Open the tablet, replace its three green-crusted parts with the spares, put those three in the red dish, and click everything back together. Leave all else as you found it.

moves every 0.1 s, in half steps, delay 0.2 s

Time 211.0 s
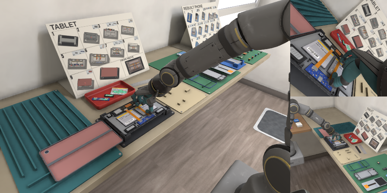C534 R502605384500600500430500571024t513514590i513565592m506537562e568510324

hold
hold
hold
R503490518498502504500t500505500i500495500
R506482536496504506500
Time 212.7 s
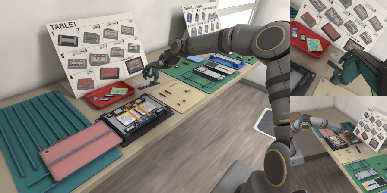C534 R509604431479597486442499581015t514520590i514558591m505537563e576536356

R503530520
hold
hold
R500500500500502500500
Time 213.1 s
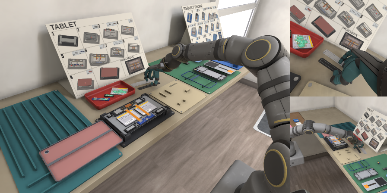C534 R509609437473595485445498583015t514520590i514558591m505537563e577542359

hold
hold
hold
R498510498
R498520498500498500500
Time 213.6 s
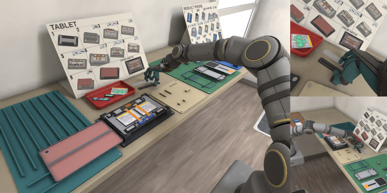C534 R509610437473595485445498584015t514520590i514558591m505537563e577542359

R498522498
R500518500
hold
R500504500
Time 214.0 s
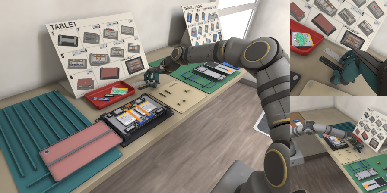C534 R509612436473595485445498583015t514520590i514558591m505537563e577543360

hold
Rt500500501
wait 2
Rt501505501i501495501
Rt501510501i501491501
Rt500503499i500498499m500500499
Rt500507498i501495497m500500497
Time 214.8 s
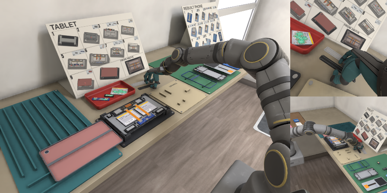C534 R509613436473595485445498583014t514521590i514557591m505537563e577544360

Rt501510495i502491494
Rt501511495i502490495m500500497
Rt501511495m500500497
Ri501489495
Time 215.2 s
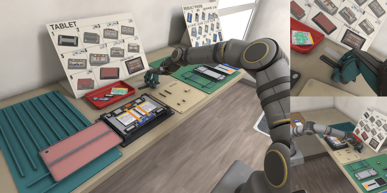C534 R509613436473595485445498583007t515526590i515553591m505537560e577544360

Rm500500497
hold
hold
Rm500500498
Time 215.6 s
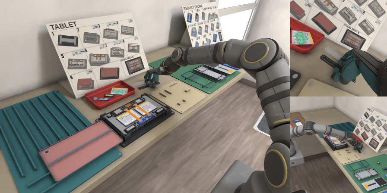C534 R509613436473595485445498583007t515526590i515554591m505537557e577544360

R500500500e508504500
R500496500
R500492500m500501498
R500486500t500507497i502492496
R500480500t500504498i501495497
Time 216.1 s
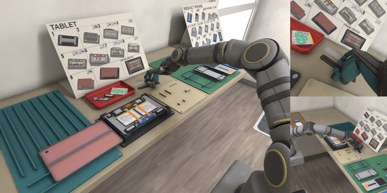C534 R509613436473595485445498583007t515526590i515553591m505537554e577544360

R500476500i501495498
R500476500
Rt500505498
hold
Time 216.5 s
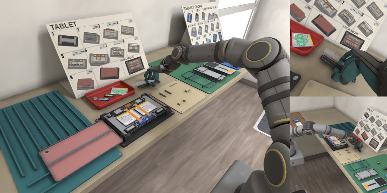C534 R509610436473595485445498583007t515526590i515553591m505538553e578543360

hold
hold
R499486488500498500500
R497476476500496500500t500504498
R498468458500494500500t500504499i501496499
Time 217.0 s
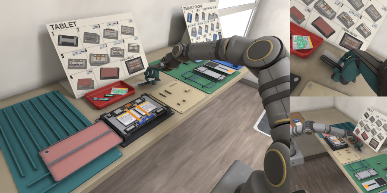C534 R509608436473595485445498583007t515526590i515553591m505538553e578542359

R497470440498494500500t499503499i500497499m500500501
R498476424498492500500
R494480408498492500500t500503499m500499502
R493484394498490500500
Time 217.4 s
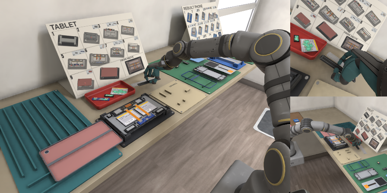C534 R509604431474595484443498582007t515526590i515553592m505538553e580537356

R494488382498490500500t501504498i501496498
R494492374498490498500t501505498m500501499
R492496367498490498500i501495498
R492498369498490498500t500506498
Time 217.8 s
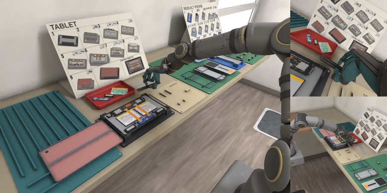C534 R508601414474595482439498579007t515526591i515553592m505537555e584527348

R494502378498490500500m500500499
R495506390498490500500
R495508402498490500500i501494497
R494508414498490498500
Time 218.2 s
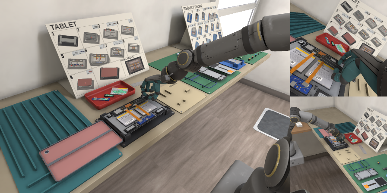C534 R507601392476595481435498576007t515526591i515553592m505538554e586518337

R495510428498492498500
R497512442498492500500i501495498
R496514456498494500500t500504498i500497499
R497512474t500503499i500498499m500500502
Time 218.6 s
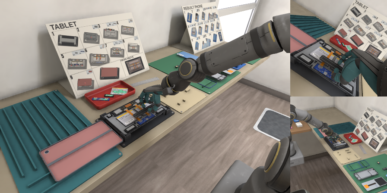C534 R506602377477595479431499572007t515526591i515553592m505538553e588514330

R499506488498496500500
Rm500499503
hold
hold
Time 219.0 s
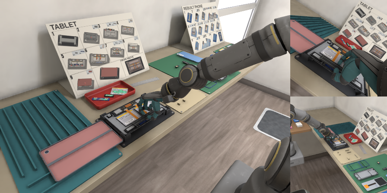C534 R505604371478595478429500570007t514526591i515553592m505538555e588514329

R500504502500504500500t501503498i501496498m500500501
R498508502500508500500t501506497i501495497m500500499
R498512502500508500500i501494498m500501498
R498510500m500500498
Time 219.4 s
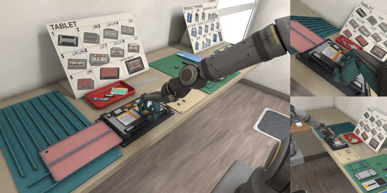C534 R506604371478595478429500570007t515526591i515553592m505537556e588514329

R500508500m500500498
R500504500m500500498
Rt500507497i501494497
Rt500508496i501493496m500501499
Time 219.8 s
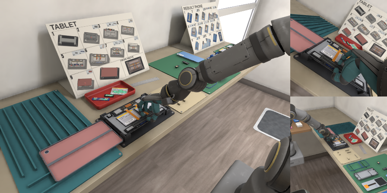C534 R505606371477595479431500572007t515526591i515553592m505537554e587514329

Rt501509496i502491496
Rt501510495i502490495
R500502500500498500500t501512494i502488494
R500502500500494500500t501513494
hold
R500502502500494500500
R500504500
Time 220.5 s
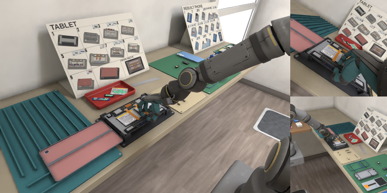C534 R505606371477595478430500571007t515526590i515553592m505538553e587514330

R500510500
R500516500
R500524500
R500526500
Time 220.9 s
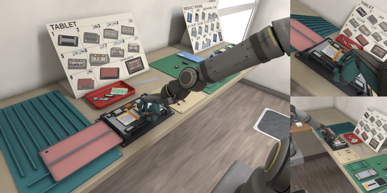C534 R505606371478595478429499570007t516526590i515553592m505538553e588514331

hold
R500514500
R500500500
R500494500
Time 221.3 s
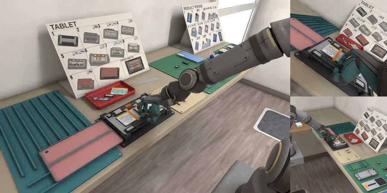C534 R505607371477595479429499570007t516525589i515553590m505538553e588515332

hold
R500496500
Rt500511495i502490495
Rt500507497i501493497
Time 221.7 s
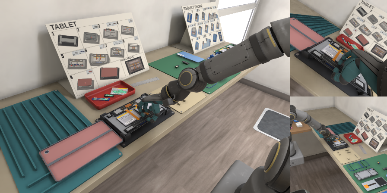C534 R505606371478595478429500570007t516526591i515552591m505538553e588515331

Rt500506497i501494497
Rt500505498i501495498
Rt500502499i500498499
Rt500499500i500501500
hold
Rt500497500i500503500
R500500500t500496500i500504500m500500501
Rt499495500i499504500m500499505
Rm500500505
Rm500500505
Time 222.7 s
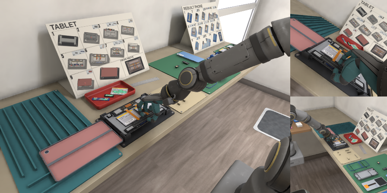C534 R505606371478595478429500570011t515524591i515555592m505538553e588515331

Ri500501500m500500505
hold
Rm500499503
hold
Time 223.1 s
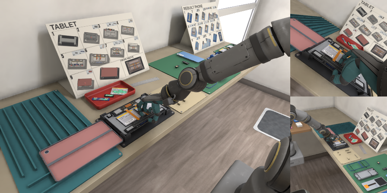C534 R505606371478595478429500570015t515520591i514558592m505537560e588515331

R500496502
R500492502
R500486502
R500484500
hold
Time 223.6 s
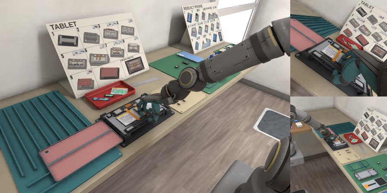C534 R505605371478595478429499570015t515520591i514558592m505537562e588514330

hold
hold
hold
R500498502511504486500t500502499i500498499
